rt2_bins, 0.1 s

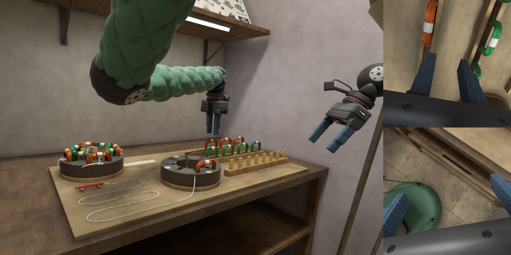R 414 -194 994, 27 47 -84, 86 -51 -1, 110. L 790 -62 961, -1 0 -100, -98 -20 1, 30. Base. Camera -12 406 1115, 89 -42 -15, -42 -91 6

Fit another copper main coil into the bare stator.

0 128 128 128 128 128 128 0 136 122 125 128 128 128 185 128 128 128
